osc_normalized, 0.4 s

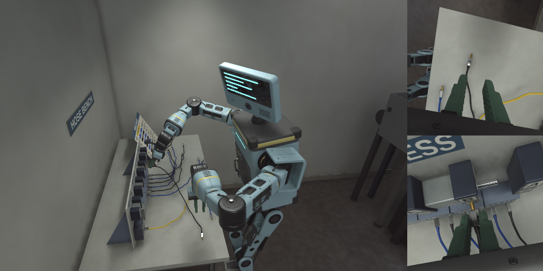R 595 -208 197, 49 0 -87, -2 -100 -1, 14. L 350 191 192, 1 16 -99, 100 -3 0, 25. Base. Camera 480 1045 1085, -15 -86 -49, -99 16 1

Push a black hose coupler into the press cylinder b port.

[0.091, -0.008, 0.012, 0.009, -0.036, -0.002, 1.00, 0.000, 0.000, 0.000, 0.000, 0.000, 0.000, 0.55, 0.000, 0.000, 0.000]
